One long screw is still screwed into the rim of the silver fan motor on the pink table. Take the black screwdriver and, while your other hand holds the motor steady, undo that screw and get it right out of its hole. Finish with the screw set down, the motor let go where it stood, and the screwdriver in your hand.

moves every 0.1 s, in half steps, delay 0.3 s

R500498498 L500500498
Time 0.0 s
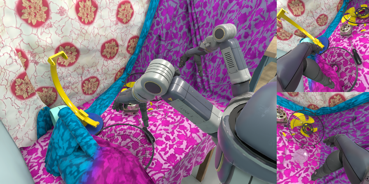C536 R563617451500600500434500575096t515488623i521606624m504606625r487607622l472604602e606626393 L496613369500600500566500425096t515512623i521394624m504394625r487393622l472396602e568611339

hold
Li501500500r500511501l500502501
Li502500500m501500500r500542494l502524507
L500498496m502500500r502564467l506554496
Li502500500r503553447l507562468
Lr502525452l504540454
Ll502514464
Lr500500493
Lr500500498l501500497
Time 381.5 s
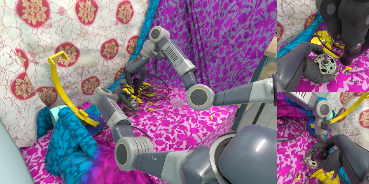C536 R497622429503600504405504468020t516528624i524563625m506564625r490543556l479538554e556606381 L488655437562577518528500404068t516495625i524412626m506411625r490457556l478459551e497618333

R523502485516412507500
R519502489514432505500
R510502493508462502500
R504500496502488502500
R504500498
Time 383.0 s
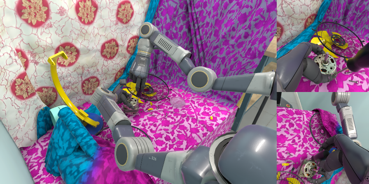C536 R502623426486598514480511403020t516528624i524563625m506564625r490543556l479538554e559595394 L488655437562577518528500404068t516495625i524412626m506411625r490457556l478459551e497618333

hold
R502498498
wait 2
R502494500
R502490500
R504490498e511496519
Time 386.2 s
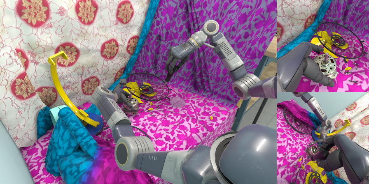C536 R540612442463593505418470451020t516528624i524563625m506564625r490543556l479538554e620623419 L488654437562577518528500404096t515509624i524398625m506398626r490460565l479461559e497618333

R502498498500502500500 L457446484
L471458488
L484474491
L492486494
hold
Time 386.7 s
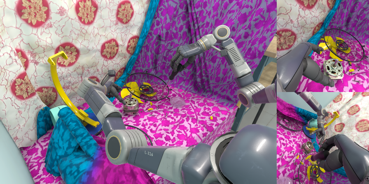C536 R546612446458591506413462467020t516528624i524563625m506564625r490543556l479538554e625629415 L477641434562577518528500404096t515509624i524398625m506398626r490460566l479461559e491609333

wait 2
Li499500500m500502500
Lt500501500i497499500m499518497
Lt500502500i494498499m499546481
Lt500503499i493497498m499551462
Li494496498m500538458
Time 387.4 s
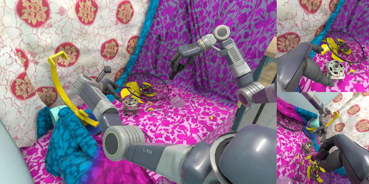C536 R546612446459591506413463467020t516528624i524563625m506564625r490543556l479538554e625629415 L474638433562577518528500404096t515509624i524398625m506398626r490460566l479461559e490607333

Lm501516470
Lm501504488
Lm501502493
Lm500500495
hold
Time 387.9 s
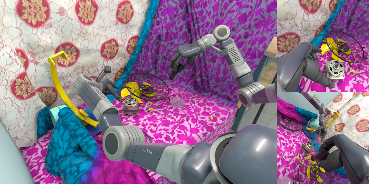C536 R546612446459591506413463467020t516528624i524563625m506564625r490543556l479538554e625629415 L474638433562577518528500404071t515512623i516397625m505455582r490460566l479461559e490607333

Lm500500498
hold
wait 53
L506498494502504504500t500488501i500508501
L511498491503510510500t500483501i500512501
L517496483507516518500t500484501i500512501
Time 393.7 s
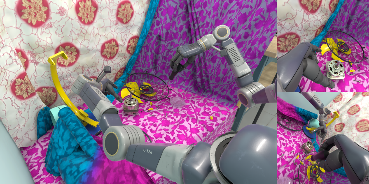C536 R546612446459591506413463467020t516528624i524563625m506564625r490543556l479538554e625629415 L474638433562577518528500404071t515512623i515396624m506456574r490460566l479461559e490607333

L525494479509524527500t500487500
L529494478508528531500t500486500i500508499
L529494476510530531500t500486500i500510499
L529496474510530533500t500488500i500510500
L531496476510530533500t500490500i500512500
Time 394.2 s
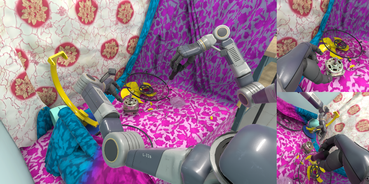C536 R546612446459591506413463467020t516528624i524563625m506564625r490543556l479538554e625629415 L477638431553584514515507401046t515494624i515409626m506456574r490460566l479461559e490611330

L531496476508530531500t500492500i500512500
L531496476508530531500t500492500i500512500
L531498478510532533500t500491500i500512500e495508484
L531502484510532533500t500498499i500504499
L534510494510530531500t501485495i502516495m500500498r500500498l500500498
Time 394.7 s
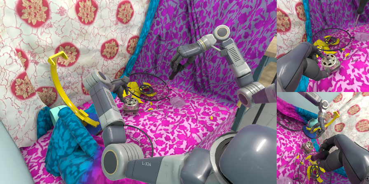C536 R546612446459591506413463467020t516528624i524563625m506564625r490543556l479538554e625629415 L485637424528595511483516403021t515477624i515425625m506456574r490460566l479461559e489617325

L538518502510530531500t500499500i500503500m500500501r500499500l501500500
L542522510508530531500t501487497i502514497m500500499r500500499l500500499
L539526514508528531500t502479492i503521491m500500497r500500497l500500498
L533528516508526529500t500503501i500498501m500500501r500500501l500500501
L523528513509522523500t500494498i499505498m500500499r500500499l501500500
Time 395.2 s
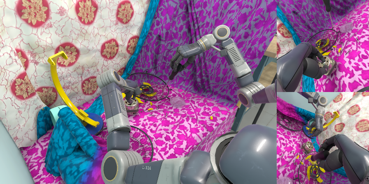C536 R546612446459591506413463467020t516528624i524563625m506564625r490543556l479538554e625629415 L493640422501599516450515414000t516464622i516442623m506457573r490460565l479461558e490620322

L509526515505514514500t499509503i494490503m500500502r500500503l500500502
L497526514502506506500i497493502m500500501l500500501
L491520512502502502500
L494512506
L496504500
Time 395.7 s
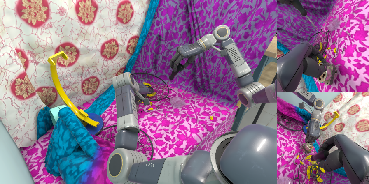C536 R546612446459591506413463467020t516528624i524563625m506564625r490543556l479538554e625629415 L500647427483595525430506428000t516460622i517447623m506456573r490460565l479461559e493622324

L498500498500500500500
hold
hold
L500502498
L500506498
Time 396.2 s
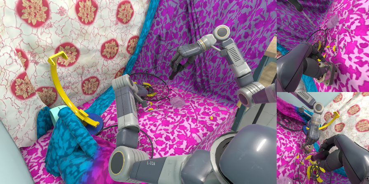C536 R546612446459591506413463467020t516528624i524563625m506564625r490543556l479538554e625629415 L498651429482595525430506429004t515467624i516439625m506457574r490460566l478461560e493622326

L500512498
L500516500
L500514500
L498512500
L498508498
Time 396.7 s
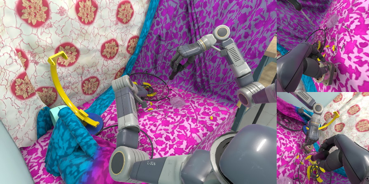C536 R546612446459591506413463467020t516528624i524563625m506564625r490543556l479538554e625629415 L498652429482595525430505429004t515467624i516439625m506457574r490460566l478461560e494622325

L500504498
hold
hold
hold
Lt500496500i501504500
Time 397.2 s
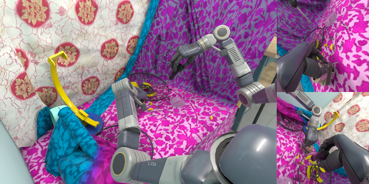C536 R546612446459591506413463467020t516528624i524563625m506564625r490543556l479538554e625629415 L497656430482595525430505429004t515467624i516439625m506457574r490460566l478461560e495623326

L500500498
Lt499496500i500504500
Lt500498499r500500499
Li500501499m500500498r500500498l500500498
Lt500497499i500502499m500500497r500500497
Ll501500498
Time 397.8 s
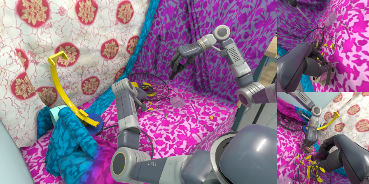C536 R546612446459591506413463467020t516528624i524563625m506564625r490543556l479538554e625629415 L497656430482595525430505429000t515464624i516443625m506457574r490460566l478461560e495623326

Lm500500498r500499498l501500498
hold
Lm500500499
hold
hold
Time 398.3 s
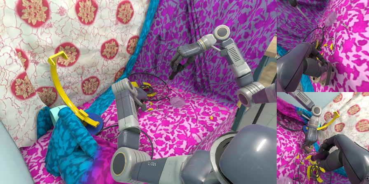C536 R546612446459591506413463467020t516528624i524563625m506564625r490543556l479538554e625629415 L497656430482595525430505429000t515464624i516444625m506456571r490459563l479461557e495623326

L500496496i500501500
L500492496
L500490498
L500492498
hold
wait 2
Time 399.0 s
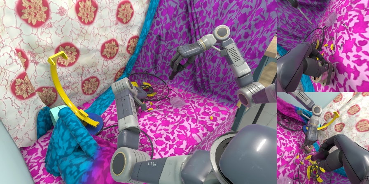C536 R546612446459591506413463467020t516528624i524563625m506564625r490543556l479538554e625629415 L497655430482595525430505429000t515463624i516444625m506456571r490459563l479461556e494623326

Lt501498500
hold
hold
hold
L500492498
